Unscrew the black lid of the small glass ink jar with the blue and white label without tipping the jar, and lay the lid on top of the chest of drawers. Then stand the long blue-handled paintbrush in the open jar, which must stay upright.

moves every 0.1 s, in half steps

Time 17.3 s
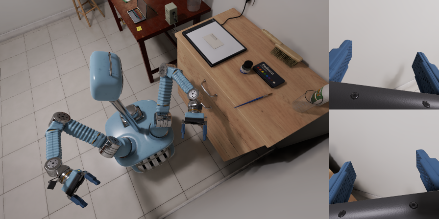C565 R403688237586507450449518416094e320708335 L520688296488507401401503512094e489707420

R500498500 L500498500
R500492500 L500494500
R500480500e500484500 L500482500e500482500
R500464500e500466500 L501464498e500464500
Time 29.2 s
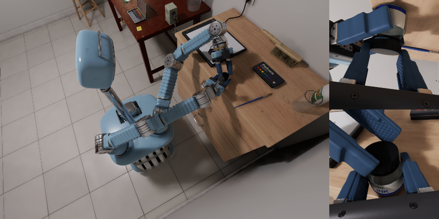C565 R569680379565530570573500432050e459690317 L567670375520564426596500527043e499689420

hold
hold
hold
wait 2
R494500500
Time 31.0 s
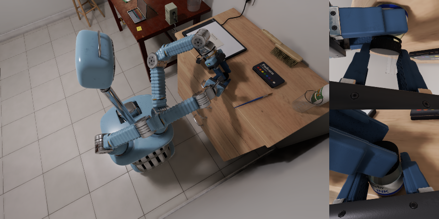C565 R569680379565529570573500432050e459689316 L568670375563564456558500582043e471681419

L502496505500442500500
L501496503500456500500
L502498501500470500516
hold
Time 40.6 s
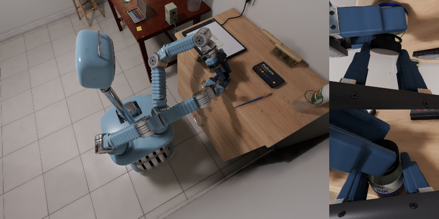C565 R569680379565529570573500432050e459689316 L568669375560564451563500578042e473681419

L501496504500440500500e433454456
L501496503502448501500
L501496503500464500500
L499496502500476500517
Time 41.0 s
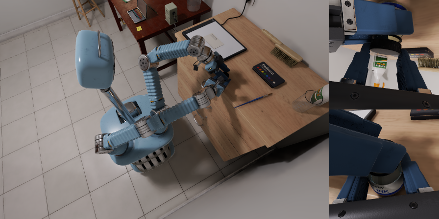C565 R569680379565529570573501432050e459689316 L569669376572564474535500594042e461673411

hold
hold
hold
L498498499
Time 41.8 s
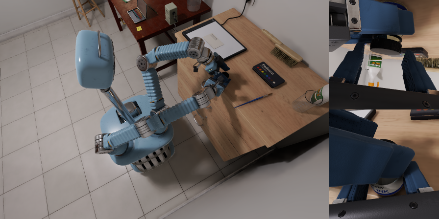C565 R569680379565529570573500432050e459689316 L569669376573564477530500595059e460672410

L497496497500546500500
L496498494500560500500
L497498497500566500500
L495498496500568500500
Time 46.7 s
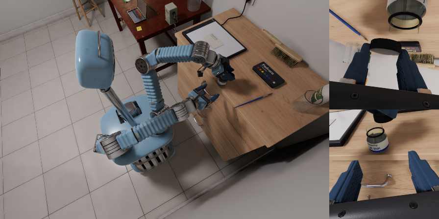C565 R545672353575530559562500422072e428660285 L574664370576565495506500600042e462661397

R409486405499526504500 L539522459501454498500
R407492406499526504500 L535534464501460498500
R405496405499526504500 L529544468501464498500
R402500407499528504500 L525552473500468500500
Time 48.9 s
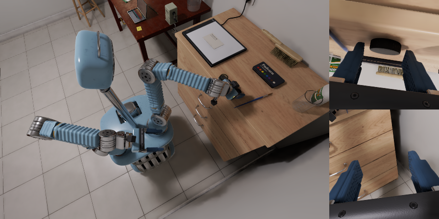C565 R483671292594534505506500400072e350654305 L585683359572564528463501593059e470650374

hold
hold
L494488500500500500503
L488476498
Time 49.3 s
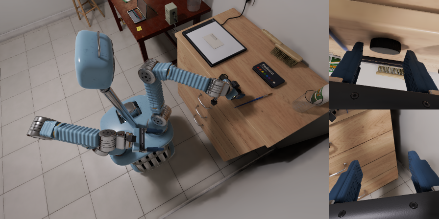C565 R483671292594534505506500400072e350654305 L585682359572564528463500593062e470650374

L479456492
L472440490
L464428493500502500500
L458424499500504500513
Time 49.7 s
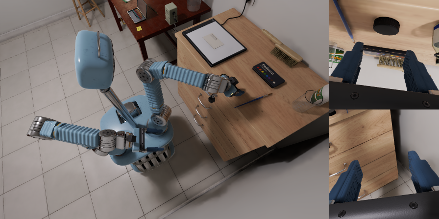C565 R483671292594534505506500400072e350654305 L579671357572564527464501593070e468650375

L452436514500508500500
L448454530500514500500
L447474551500520500500
L445488563500524500500
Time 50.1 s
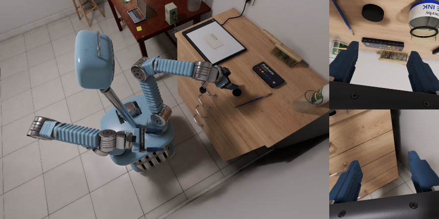C565 R483671292594534506506500400072e350654305 L569663364574564520474501596075e460654382

L450502567500524500500
L458512561500522500500
L478526547501516503500
L495536532499510502500
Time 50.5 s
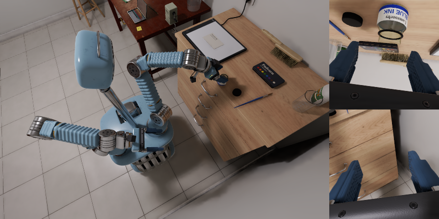C565 R483671292594534506506500400072e350654305 L563666375576564510487500599075e451662393

L513550517
L522556510500502500500e501510515
L526554505e507504509
L523544502e507500505
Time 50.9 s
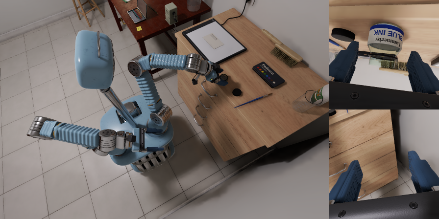C565 R483671292594534505506500400072e350654305 L567677377576564508489501599075e451664397

L516528502e506498500
L513516500
hold
hold
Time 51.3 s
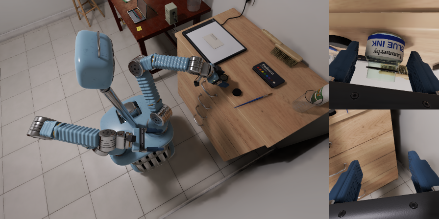C565 R483671292594534505506500400072e350654305 L569681377576564508489501599075e452664397

hold
L498498499500500500460
L498498499500500500460
L500498500500500500460
L500496500500500500460
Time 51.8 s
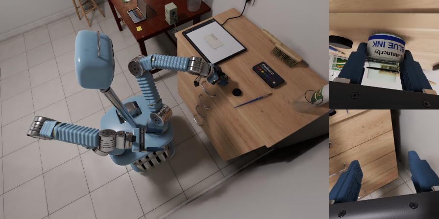C565 R483671292594534505506500400072e350654305 L569681377576564508489501599051e452664397

L500496500500500500490
L498496499500500500490
L498498499500500500490
hold
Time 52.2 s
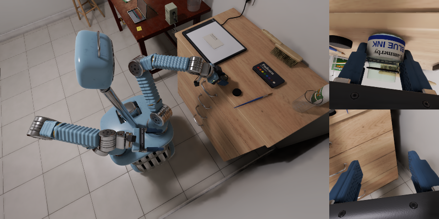C565 R483671292594534505506500400072e350654305 L569681377576564508489501599051e452664397

hold
hold
hold
L503492503500498500500
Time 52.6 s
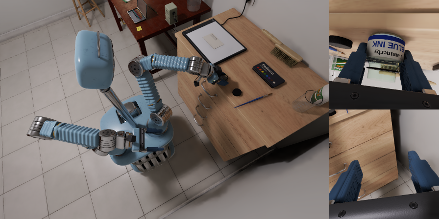C565 R483671292594534505506500400072e350654305 L569681377576564508489500599051e452664397

L512488507500496500500
L530488517500488500500
L548492526501482498500
L560496533501478498500
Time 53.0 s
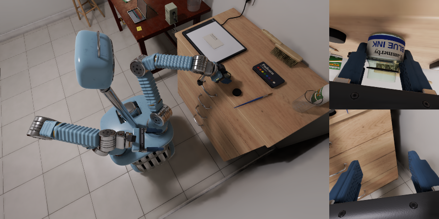C565 R483671292594534505506500400072e350654305 L573679379575565512484501599051e456661393

L562496535501478498500
L562496535500476500500
L561496537501476498500
L562494535501476498500
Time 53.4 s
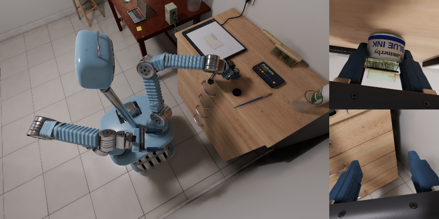C565 R483671292594534505506500400072e350654305 L587680387572565525467501594051e467655386

L560494535501478498500
R498498499 L555496531501480498500
L549500529501482498500
L532502518501488498500
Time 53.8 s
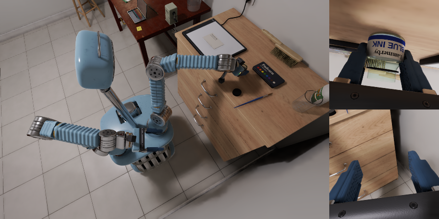C565 R483671292594534505506500400072e350654305 L598680393568564534455501589051e479652380

L514502509500494500524
L499500502
hold
hold
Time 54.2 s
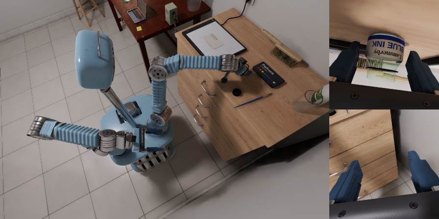C565 R483671292594534505506500400072e350654305 L600681394567565536452501588075e481651378

hold
hold
L495490496
L489480494
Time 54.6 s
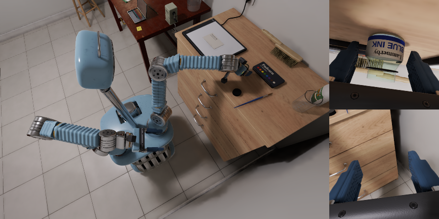C565 R483671292594534505506500400072e350654305 L600681394567565536452500588075e481651378

L481462489
L471448485
L465438474
L465438462
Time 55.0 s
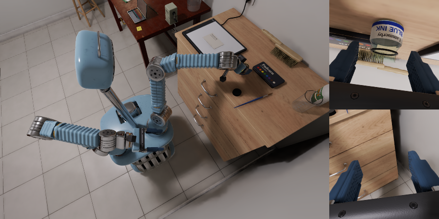C565 R483671292594534505506500400072e350654305 L595672391567564536452501588075e478651379

L468444441497500501500
L475456423497502503500e506498496
L481470401494502504500
L488482387494504504464
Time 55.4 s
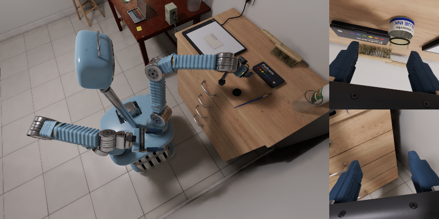C565 R483671292594534505506500400072e350653305 L590664377567566534453502588075e478651378

L497494380497508503500
L507504381500514500500
L520514386503518497500
L527518397504522495500
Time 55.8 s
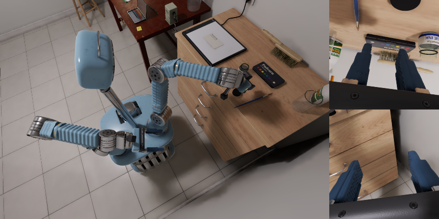C565 R483671292594534505506500400072e350654305 L591664354569566529460502592039e484650374

L526516422504520495500
L516510450503514497500
L507504475
hold
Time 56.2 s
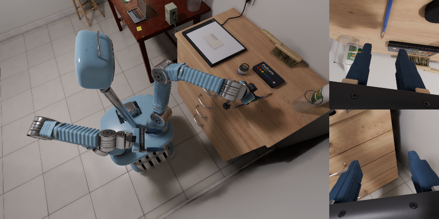C565 R483671292594534505506500400072e350654305 L595667343573564524469500595039e487650371

hold
hold
L503504503500500500493
L507512505
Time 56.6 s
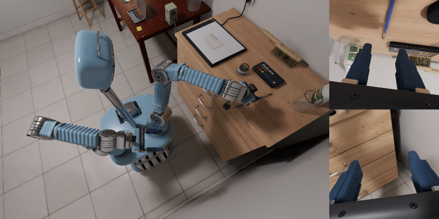C565 R483671292594534505506500400072e350653305 L596668343573564524469500595033e488650371

L517526506
L524538509501502498495
L528546510
L524546511
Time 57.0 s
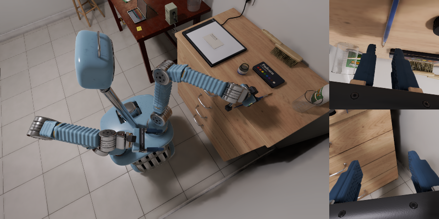C565 R483671292594534505506500400072e350654305 L600676344573564523470500595027e489650371

L516540508
L509532505
L503520503
L499512502
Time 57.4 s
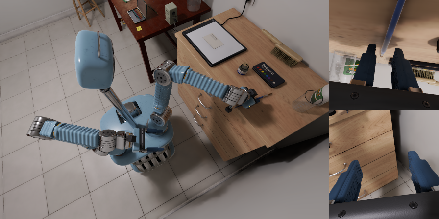C565 R483671292594534505506500400072e350653305 L602682345573564523470500595027e489650370

hold
L498500499
hold
L498496499500500500493
hold
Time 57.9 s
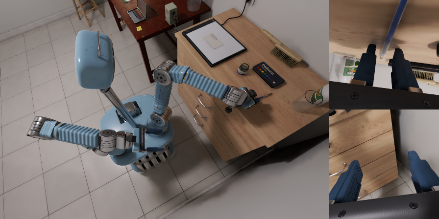C565 R483671292594534505506500400072e350653305 L602683345573564523470500595021e489650370

L497496501500500500493
hold
L499496502500500500495
hold
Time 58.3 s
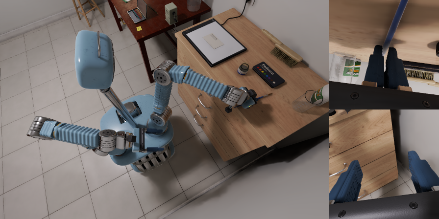C565 R483671292594534505506500400072e350653305 L602683345573564523470500595009e489650370

L498496499500500500497
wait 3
L499498502500500500497
hold
hold
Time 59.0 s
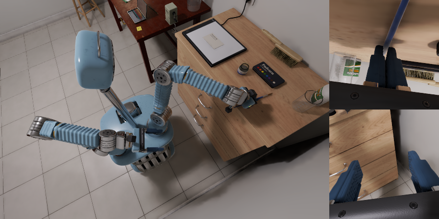C565 R483671292594534505506500400072e350653305 L603683345573564523470500595007e490650370

L498486499
L497474501
L497452501504502501500
L498438506510508502500
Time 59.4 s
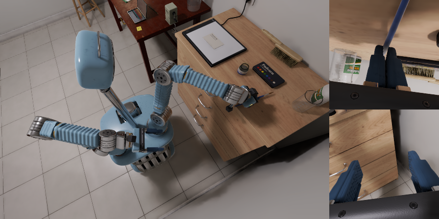C565 R483671292594534505506500400072e350654305 L602679345573564523470499595007e490650370

L498434512527524508500
L496438522545538512500
L496444528560550518500
L497446533566556518500
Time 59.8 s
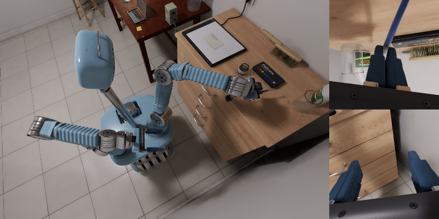C565 R483671292594534505506500400072e350654305 L602668349574564523493473596007e490650371

L497448533570560519500
L494448534570560519500
L492450533570558519500
L491450535572560520500
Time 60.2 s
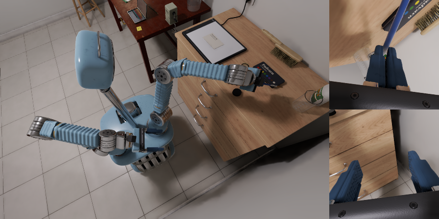C565 R483671292594534505506500400072e350653305 L602658355575562523533435569007e490651373

L490454539572558520500
L487458540570558519500
L485462546572556520500
L483464547571556522500
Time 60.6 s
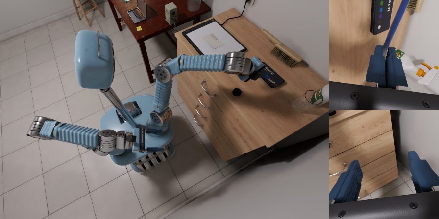C565 R483671292594534505506500400072e350653305 L600651363575562523560421516007e490651376

L480468550573556522500
L476470553573556521500
L473474556573556521500
L472476560573554521500
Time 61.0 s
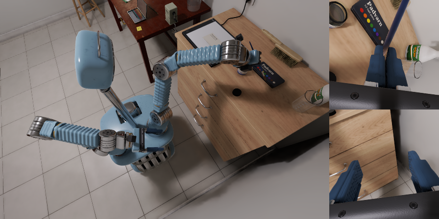C565 R483671292594534505506500400072e350653305 L596646371575561524565434463007e488653380

L471478562573554521500
L472480560572552520500
L474480554568548518500
L476482547560544518500
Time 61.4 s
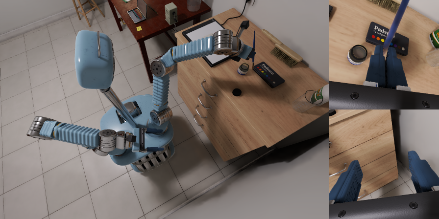C565 R483671292594534506506500400072e350653305 L591642384576559526547477415007e484655386

L481486535545532512500
L487490523529520508500
L492494510514510503500
hold
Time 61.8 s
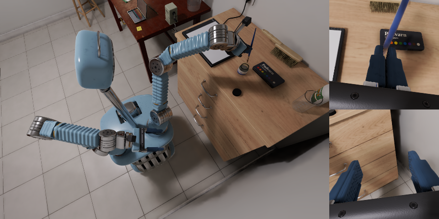C565 R483671292594534505506500400072e350653305 L588640390577558527533500406007e483656390

hold
L498496499
hold
L500498500
L500504500
L502516501
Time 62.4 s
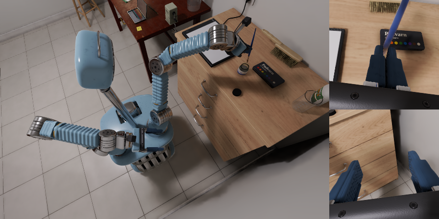C565 R483671292594534505506500400072e350653305 L588641390577558527533500406007e482656390

L505526504
L507538505
L509546505
L508548503503500499500e485512522
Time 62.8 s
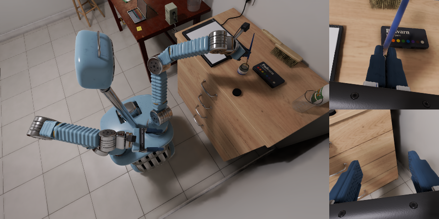C565 R483671292594534505506500400072e350653305 L590648390577557527533500406007e480658393

L504544501502500494500
L500538500503500491500
L494532500505500487500
L491524497505500487500
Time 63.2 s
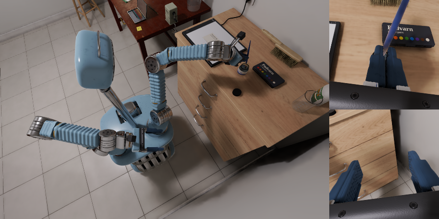C565 R483671292594534505506500400072e350653305 L591657391580553528533501406007e475660397

L489518496506500485500
L491512497504502489500
L492508497503502492500
L494502498501500496535
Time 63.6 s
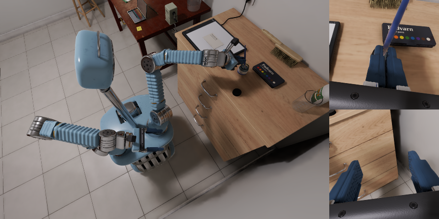C565 R483671292594534505506500400072e350653305 L589660390584546529533501405007e469662399

L496500499501500498500
hold
hold
hold
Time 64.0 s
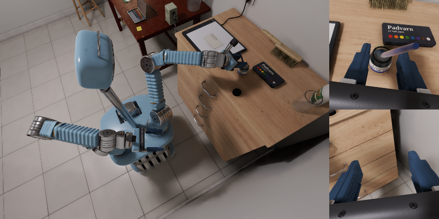C565 R483671292594534505506500400072e350653305 L589660390585544529533501405042e469662399

hold
hold
hold
L492494497
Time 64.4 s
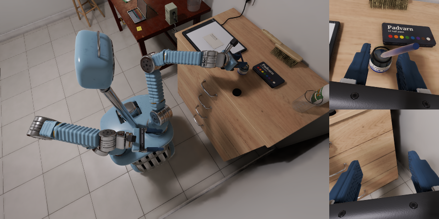C565 R483671292594534505506500400072e350653305 L589660390585545529533501405042e469662399

L483488494
L468480488
L452474485500500500518
L438470477
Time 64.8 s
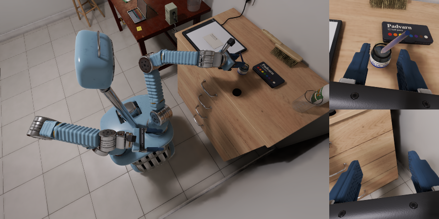C565 R483671292594534505506500400072e350653305 L583658388585544529532501405050e466662399

L425466472
L415466469
L411468470
L426476475
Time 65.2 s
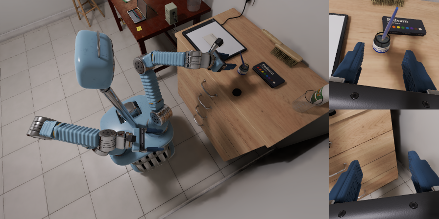C565 R483671292594534505506500400072e350653305 L568652383585544529532500405060e457664400

L450482484
L476490491
hold
hold
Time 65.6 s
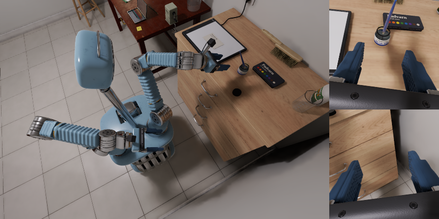C565 R483671292594534505506500400072e350653305 L561650381585544529532501405060e454665400

hold
hold
hold
hold
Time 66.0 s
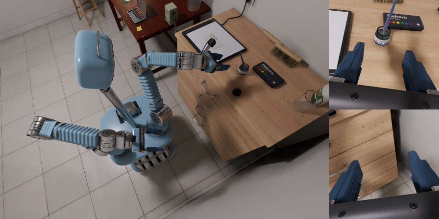C565 R483671292594534505506500400072e350653305 L562650381585544529532501405060e454665400

hold
hold
hold
hold
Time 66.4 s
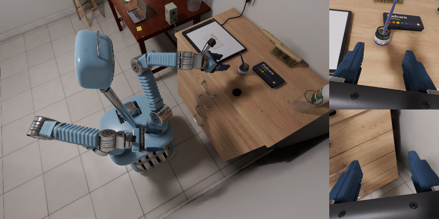C565 R483671292594534505506500400072e350653305 L562650381585544529532501405060e454665400

done
